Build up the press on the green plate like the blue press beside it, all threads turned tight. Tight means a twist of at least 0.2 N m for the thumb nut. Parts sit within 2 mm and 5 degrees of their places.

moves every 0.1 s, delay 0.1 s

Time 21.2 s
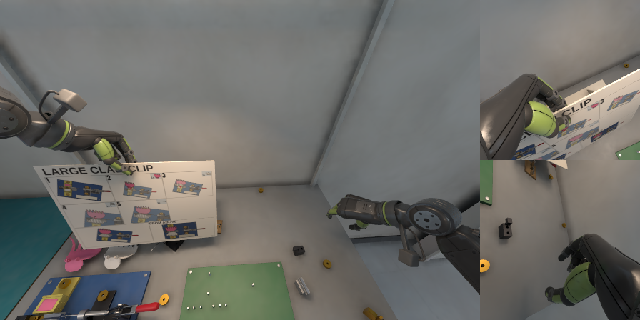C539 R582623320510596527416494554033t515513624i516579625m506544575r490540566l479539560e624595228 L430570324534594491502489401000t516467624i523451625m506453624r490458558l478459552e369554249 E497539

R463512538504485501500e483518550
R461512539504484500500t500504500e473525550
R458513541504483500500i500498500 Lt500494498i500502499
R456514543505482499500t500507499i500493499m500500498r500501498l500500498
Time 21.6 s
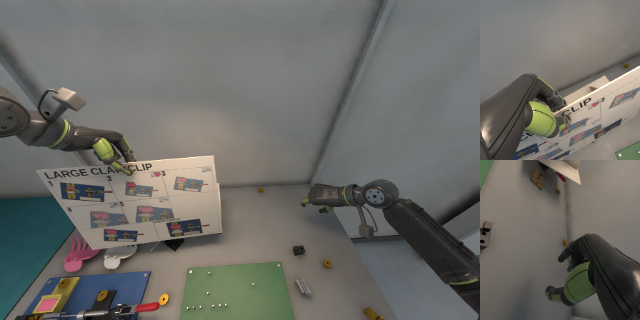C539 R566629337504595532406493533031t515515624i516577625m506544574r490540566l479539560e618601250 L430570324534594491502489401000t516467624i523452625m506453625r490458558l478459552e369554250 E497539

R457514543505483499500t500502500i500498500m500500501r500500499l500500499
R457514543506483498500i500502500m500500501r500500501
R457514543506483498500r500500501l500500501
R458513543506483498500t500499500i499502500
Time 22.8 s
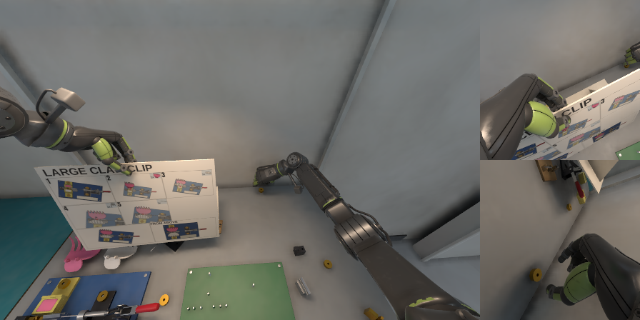C539 R526643378490588546402500479028t515517624i515577625m506543574r490540566l479539560e576601293 L430570324534593491502489401000t516467624i524451625m506453625r490458558l478459552e370554249 E497539

hold
hold
hold
R502498498
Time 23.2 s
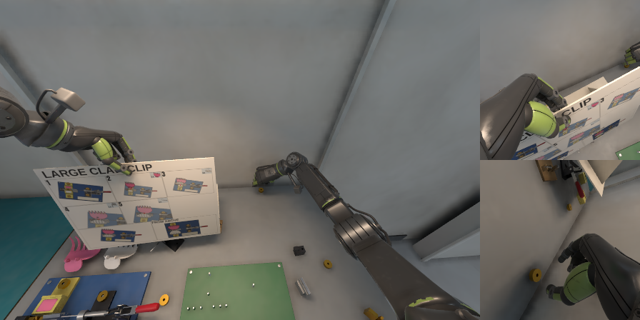C539 R526643378490588546402500479028t515517624i515577625m506543574r490540566l479539560e576601293 L430570324534593491502489401000t516467624i524451625m506453625r490458558l478459552e370554249 E497539

hold
R502499498
hold
hold
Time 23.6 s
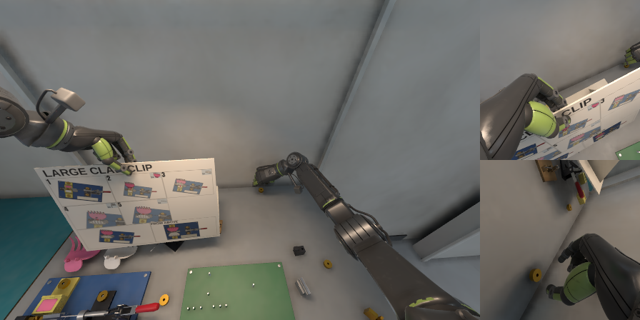C539 R526643378490588546402500479028t515517624i515577625m506543574r490540566l479539560e576602293 L430570324534593491502489401000t516467624i524451625m506453625r490458558l478459552e370554249 E497539

R503506499t500504500i500496500
R504515499m500500499
R504523499m501500500
R503526499t500504500i500497500
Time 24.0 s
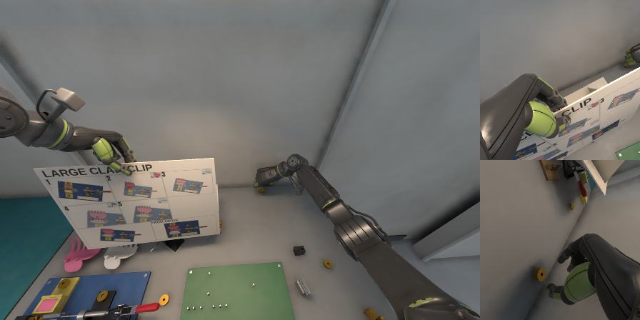C539 R527646378490588546402500479024t515519624i515574625m506543574r490540566l479539560e576602293 L430570324534593491502489401000t516467624i524451625m506453625r490458558l478459552e370554249 E497539

R502521499t500501500i500499500m500500501
R501513498 Lt500494499i499503499m499504497
R501505498t500499500
hold
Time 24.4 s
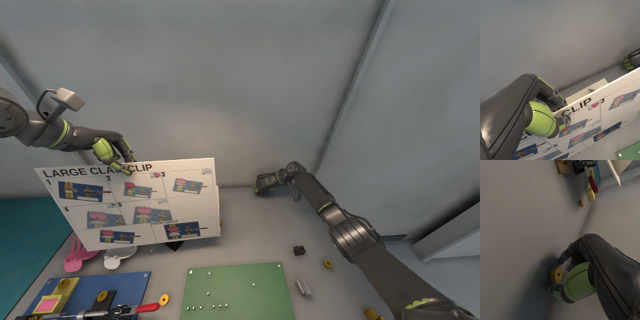C539 R527655378490588546402500479021t515522624i515572625m506543574r490540566l479539560e573604292 L430570324534593491502489401000t516467624i524451625m506453624r490458558l478459552e370554249 E497539

Rt501499500
hold
hold
R502500499
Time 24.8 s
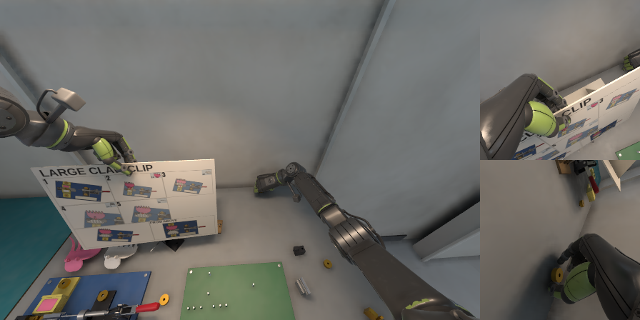C539 R527655378490588546402500479022t514521624i515572625m506543574r490540566l479539560e573604292 L430570324534593491502489401000t516467625i523451625m505454624r490458558l478459552e370554249 E497539

R502498499i500501500
hold
R501498499t502499500
hold
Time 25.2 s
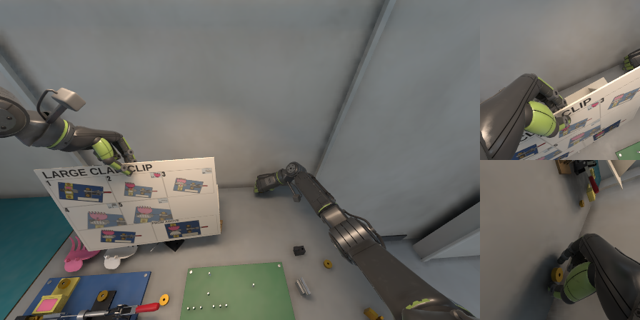C539 R528655378490588546402500479022t515521624i515573625m506543574r490540566l479539560e573604292 L430570324534593490502489401000t516467625i523451625m505454624r490458558l478459552e370554249 E497539

R501498499
Rt501499501
Rt500499501 Li499504499m500503499
Rt499504500i500496500
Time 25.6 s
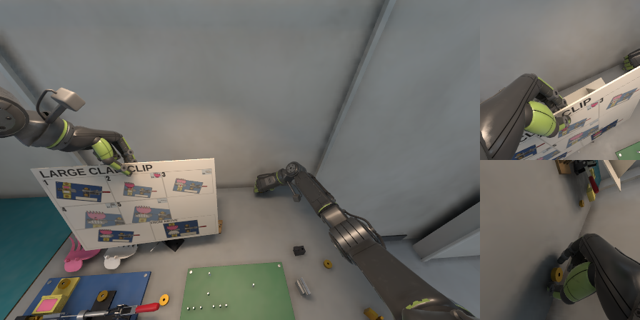C539 R527655378490588546402500479023t516520624i515573625m506543574r490540566l479539560e573604292 L430570324534593491502489401000t516467625i523451625m505454624r490458558l478459552e370554249 E497539

Rt499506500
Ri500496500
Rt500505500i500495500
Rt500505500
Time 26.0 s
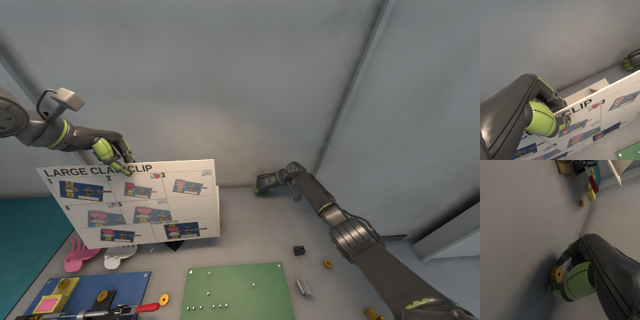C539 R528655378490588546402500479017t515525625i515570625m506543574r490540566l479539560e573604292 L430570324534593491502489401000t516467625i523452625m505454624r490458558l478459552e370554249 E497539

Rt500505500i500495500
Rt500505500i500495500
Rt500501500i500499500
Rt500505498i500496499m500500499r500500499
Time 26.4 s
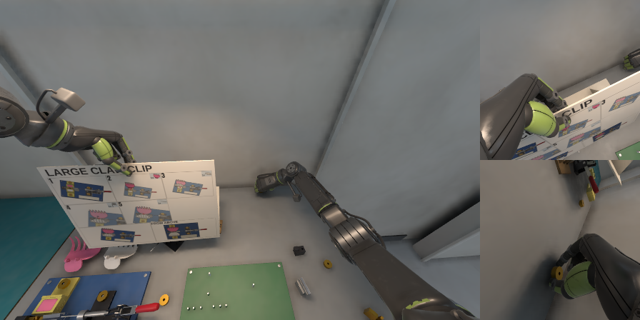C539 R527655378490588546402500479011t515529625i515566626m506543574r490540566l479539560e573604292 L430570324534593491502489401000t516467625i523452625m505454624r490458558l478459552e370554249 E497539

Rt500510497i501492497m500500497r500500497l500500498
Rt501512496i502489496l501500497
Ri502489497m500500497r500500497
R501494499t501511497m500500497r500500497l501501497
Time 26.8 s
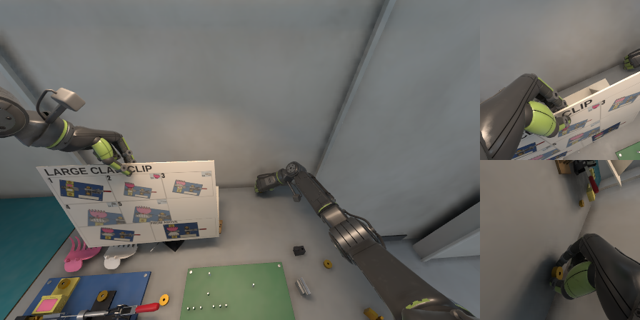C539 R527655378490588546402500479009t515530624i515565625m506543573r490540564l478539558e573604292 L430570324534593491502489401000t516467625i523452625m505454624r490458558l478459552e370554249 E497539

R501485499m500500497r500500497
R505474494m500500497r500500497l500500498
R513465484499500500500m500500497r500500497l500500498
R523467471498500499500
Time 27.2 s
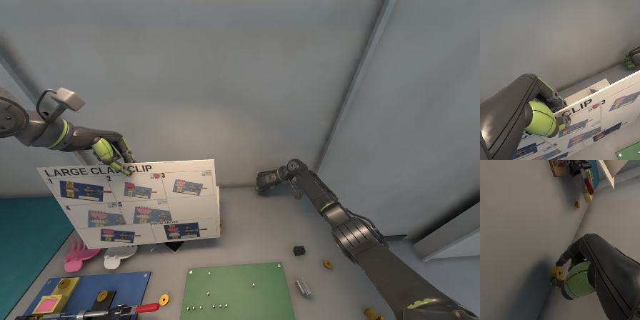C539 R528649377490588546402500479009t515530624i516565625m506544569r490540560l479540555e576604291 L430570324534593490502489401000t516467625i523452625m505454624r490458558l478459552e370554249 E497539

R532478460498500498500m500500497r500501497l500501498
R537489453497500498500
R539491451497500499500m500500497l500501498
R539492451497500499500
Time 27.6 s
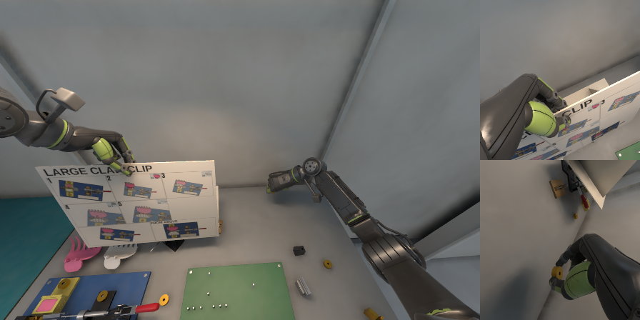C539 R540639362493590544402502479009t515530624i516565625m506544565r490541557l479541552e593606280 L430570324534593491502489401000t516467625i523452625m505454624r490458558l478459552e370554249 E497539

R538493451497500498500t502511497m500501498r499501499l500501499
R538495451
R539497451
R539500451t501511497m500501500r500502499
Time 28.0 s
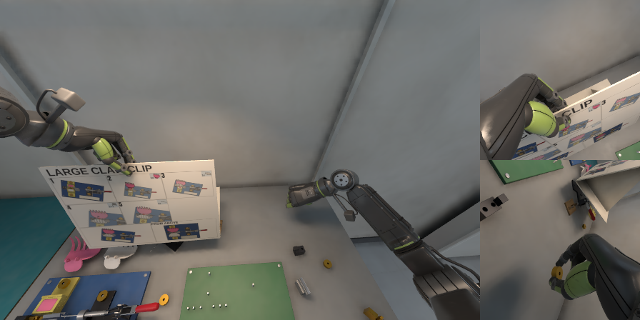C539 R556636341495591541402504479009t516530624i516565625m506544563r490542556l478542551e610604262 L430570324534593491502489401000t516467625i523452625m505454624r490458558l478459552e370554249 E497539

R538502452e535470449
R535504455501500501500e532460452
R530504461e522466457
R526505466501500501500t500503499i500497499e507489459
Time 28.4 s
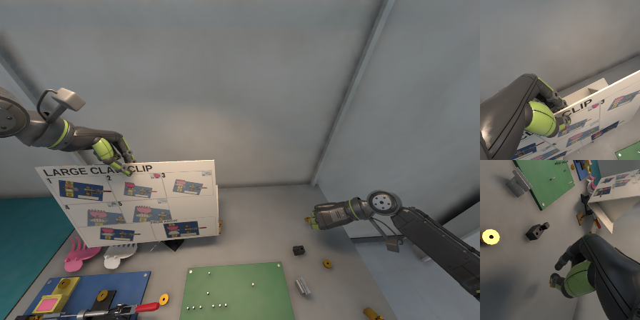C539 R572637321494591542402503479000t516539622i517556623m506545563r490543555l478542551e626591240 L430570324534593491502489401000t516467625i523452625m505454624r490458558l478459552e369554249 E497539

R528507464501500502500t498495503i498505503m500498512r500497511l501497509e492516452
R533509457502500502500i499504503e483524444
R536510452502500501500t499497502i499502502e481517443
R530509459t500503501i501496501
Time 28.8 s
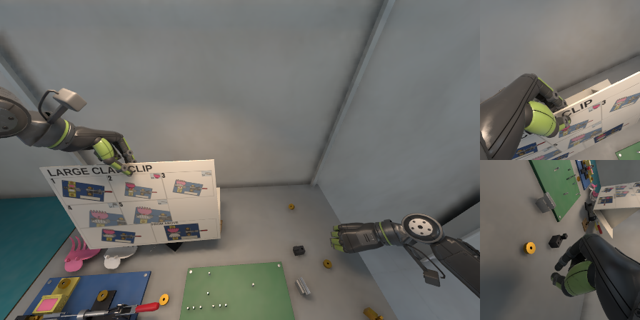C539 R584640305491589544402501479000t515537624i516559625m507543572r490540564l479539558e624593219 L430570324534593490502489401000t516467625i523452625m505454624r490458558l478459552e370554249 E497539

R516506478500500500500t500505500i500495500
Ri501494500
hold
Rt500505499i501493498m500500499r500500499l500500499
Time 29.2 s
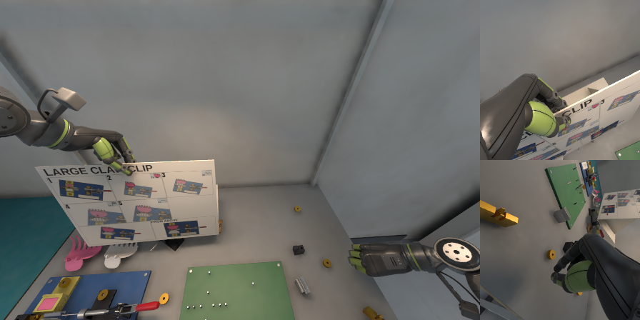C539 R592642295491588546402501479000t515540624i516554626m507543574r490540566l479539560e620595208 L430570324534593491502489401000t516467625i523452625m505454624r490458558l478459552e369554250 E497539

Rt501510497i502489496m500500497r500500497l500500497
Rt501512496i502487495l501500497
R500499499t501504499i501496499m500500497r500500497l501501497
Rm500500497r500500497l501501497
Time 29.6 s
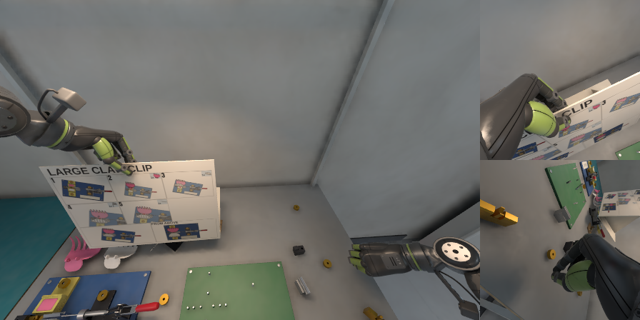C539 R592643295491589545402501479000t515541624i517551625m507543572r490540564l479539558e620595208 L430570324534593491502489401000t516467625i523452625m505454625r490458558l478459552e369554250 E497539

R500499500i501497499m500500497l500500498
R498495504499505503500t500498500i500502500m500500499r500500499l501500500
R495490510497512506500t500486500i499515501m500500503r500500502l500500502
R491482520495522511500t500477500i498525501m500500505r500501504l500499503 Lt500493498m500502498
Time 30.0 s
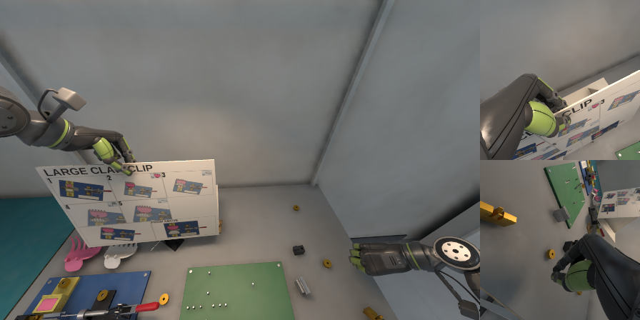C539 R592642296491589545402499482000t515540625i517553626m507543569r490540561l479539555e620595208 L430570324534593491502489401000t516467625i523452625m505454624r490458558l478459552e370554250 E497539

R487475528493531516500t500478500i498522500l500500502
R484470533491537518500r500500502l500500502
R483469534490539518500t500495500r500499502e502501509
R484472533491538517500i500500499l500500502e505496510
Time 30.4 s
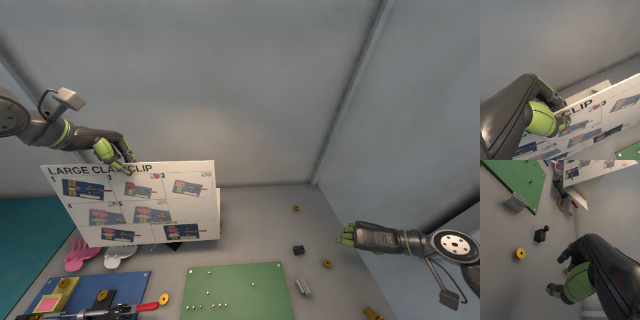C539 R588634305490591540403482517025t515519625i515575627m507543574r490541565l479539558e619598211 L430570324534593491502489401000t516467625i523452625m506453624r490458558l478459552e369554250 E497539

R485476531492536516500l500500501e505498513
R486482529491534514500e495515518
R486486529491534513500e480536526
R486489530491536512500e467548534
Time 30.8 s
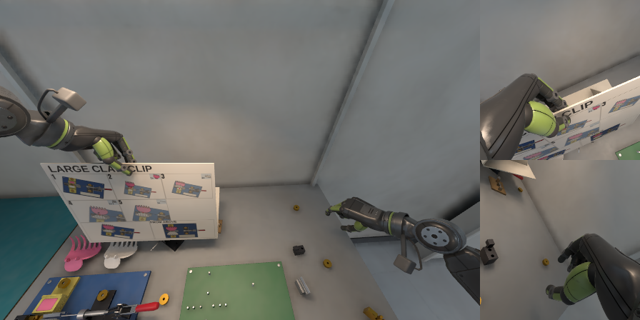C539 R580623320487594532438467571029t515516625i515576625m507543574r490540566l479539560e620599217 L430570324534593491502489401000t516467625i523452625m506453624r490458558l478459552e370554250 E497539

R484494532490539513500e463545544
R483498534489541513500e462536553
R484502535488543512500e457529559
R485506535488543511500e451522561
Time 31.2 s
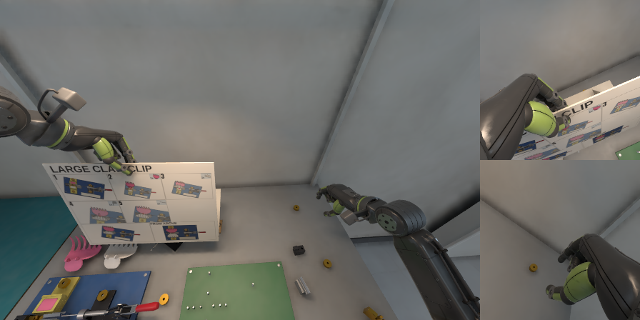C539 R573620334485596525493474596029t515516625i515576625m507543574r490540566l478539560e605617236 L430570324534594491502489401000t516467625i523452625m506453624r490458558l478459552e370554250 E497539

R484510535488543510500
R485516532488540509500
R489532522491529506500
R494545512495517503500
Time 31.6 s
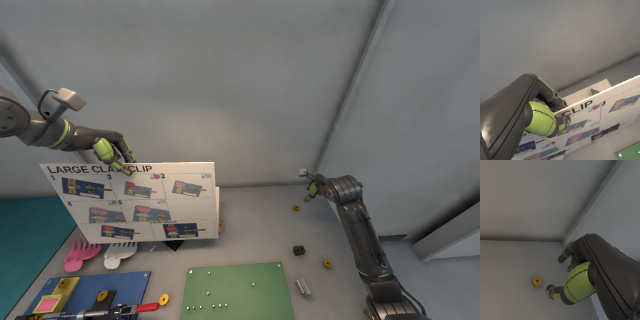C539 R567624349482597518554494584029t515516625i515576625m507543574r490540566l478539560e584624260 L430570324534593490502489401000t516467625i523452625m506453624r490458558l478459552e370554249 E497539

R499539503498507501500
R502524499499502500500
R502512498
hold
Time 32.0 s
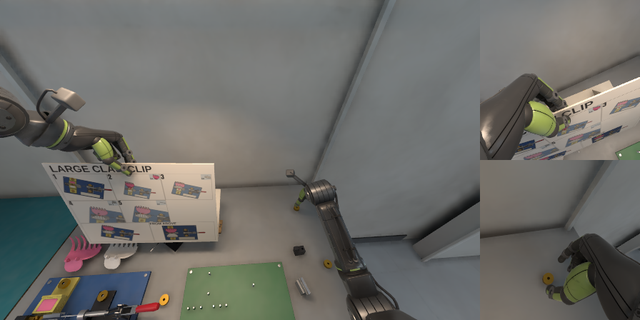C539 R565640352482597516566500575029t515516625i515576625m507543574r490540566l478539560e577627259 L430570324534593491502489401000t516467625i523452625m506453624r490458558l478459552e370554249 E497539

R501501499
R501500499
hold
hold
